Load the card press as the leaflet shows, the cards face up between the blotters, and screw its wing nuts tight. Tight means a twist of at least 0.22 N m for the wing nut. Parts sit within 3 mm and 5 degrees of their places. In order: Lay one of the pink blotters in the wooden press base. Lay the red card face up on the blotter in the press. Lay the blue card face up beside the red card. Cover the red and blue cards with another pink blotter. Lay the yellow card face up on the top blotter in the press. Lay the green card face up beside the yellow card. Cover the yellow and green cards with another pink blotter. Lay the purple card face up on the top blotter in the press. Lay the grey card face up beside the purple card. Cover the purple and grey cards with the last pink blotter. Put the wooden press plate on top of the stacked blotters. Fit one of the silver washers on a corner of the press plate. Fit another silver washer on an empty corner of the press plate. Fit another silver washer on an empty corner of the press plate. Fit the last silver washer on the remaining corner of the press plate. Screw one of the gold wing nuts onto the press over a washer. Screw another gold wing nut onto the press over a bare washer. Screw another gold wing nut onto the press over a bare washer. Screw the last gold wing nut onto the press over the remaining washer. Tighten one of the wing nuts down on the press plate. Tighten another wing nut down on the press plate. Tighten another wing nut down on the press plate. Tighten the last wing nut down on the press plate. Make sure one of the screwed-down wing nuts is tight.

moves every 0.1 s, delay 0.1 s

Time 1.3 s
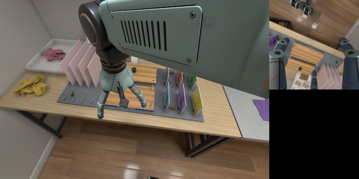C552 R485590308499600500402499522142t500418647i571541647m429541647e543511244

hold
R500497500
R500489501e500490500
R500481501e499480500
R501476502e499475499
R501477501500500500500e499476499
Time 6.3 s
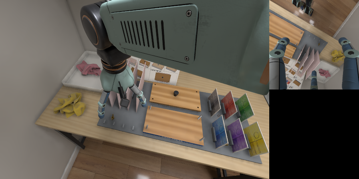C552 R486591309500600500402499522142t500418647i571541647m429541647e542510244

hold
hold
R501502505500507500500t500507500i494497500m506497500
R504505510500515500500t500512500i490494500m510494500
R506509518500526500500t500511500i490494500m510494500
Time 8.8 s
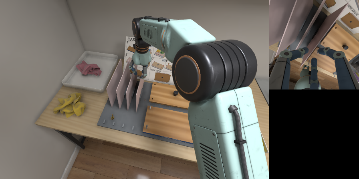C552 R506624374500600500598500480024t500477645i516509644m484509644e533545294

Rt500495503
hold
hold
R501506497t500505500i497499501m503499501
R501513494501500499500
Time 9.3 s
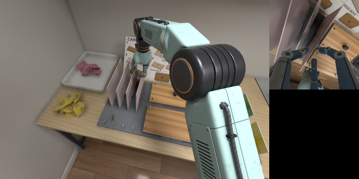C552 R507625376500600500598500478034t500475647i522512646m478512646e533546295

R502519493t500505500i496498500m504498500
R501522494t500505500i495497500m505497500
R501520497t500505500i495497500m505497500
R500515499t500505500
R500508500t500505500i495497500m505497500
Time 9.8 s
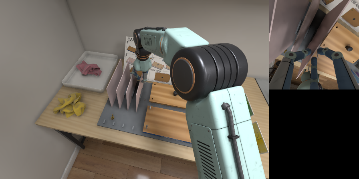C552 R507635373501600500598500478017t500484647i515509647m485509647e533546295

R500503500t500505500i495497500m505497500
Rt500505500i495497500m505497500
Rt500505500i495497500m505497500
Rt500500499m505497500
Rt500499499i500499499m506496499
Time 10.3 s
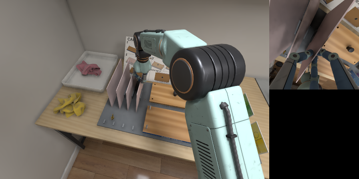C552 R507637373500600501598500478005t500490647i509506648m491506648e533546295

Rt500507497i494495496m506495496
Rt500512495i488492492m511493491
Rt500516493i483490489m515490488
hold
hold
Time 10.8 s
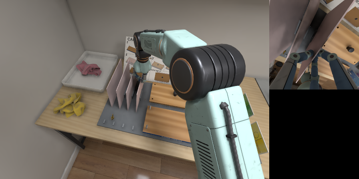C552 R507637373500600500598500478000t500491647i506505646m495505646e533546295

R500497500m514490490
R500493500
R500486500
R501479499500499500500
R505473496500495502500
R511471493500489504500
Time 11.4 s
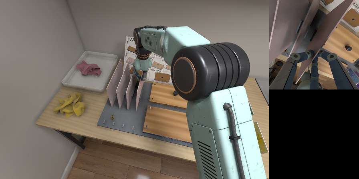C552 R508630373500600501598500480000t500491647i506505646m495505646e534542293

R521472488500481506500
R528476484500474509500
R532480482499470510500
R533485481498468511500
R534492480496467511500
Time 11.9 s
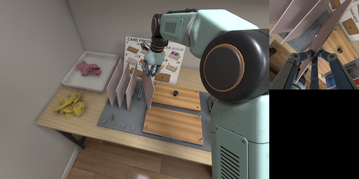C552 R519617367488599499598513517000t500491647i506505646m495505646e543533285

R534497481494467510500
R533503481493467509500
R534507481492467509500
R534508481491467508500t500514492
R535509481490467506500
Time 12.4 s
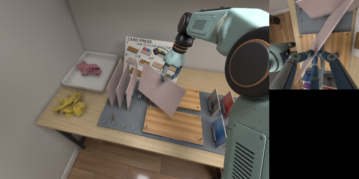C552 R539617354476594475562535571000t500491647i506505646m495505646e554535288

R536510479490469505500
R535510479491473504500
R529507482493481502500
R521505487495488500500
R511503494
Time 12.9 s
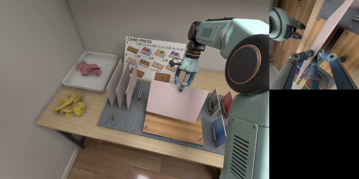C552 R556621343487587453521549584000t500491647i506505646m495505646e558539291

R503502498
hold
hold
R499504494
R499509486500500501500
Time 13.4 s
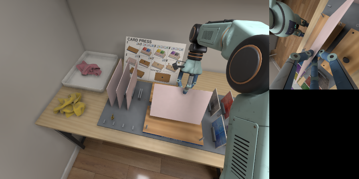C552 R558622342488587451519550584000t500491647i506505646m495505646e559538291

R499513477
R498517471
R497518469501500501500
R497518471
R498517477500501501500
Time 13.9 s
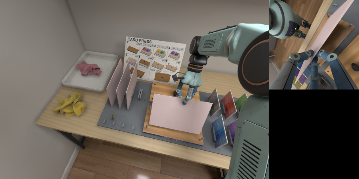C552 R557629330487587452519550585000t500491647i506505646m495505646e559533285

R499514486
R500511494
R500507498
hold
hold
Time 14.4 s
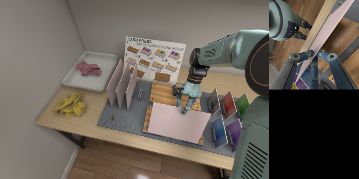C552 R557637323486587452519550584000t500491647i506505646m495505646e559531283

hold
Rt500507496i492495495m507495495
Rt500501500i499500500m501500500
Rt500498500i502501500m498501500
Rt500496500i504502500m497502500
Rt500490499i509504499m491504499
Rt500478499i519510500m480510500
Ri518509501m481509501
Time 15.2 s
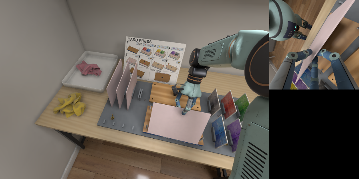C552 R557637323486587452519550584022t500479647i515510646m486510646e559531283

Rt500488500m486507501
hold
Ri503501500
R499502505
R498506514500499499500
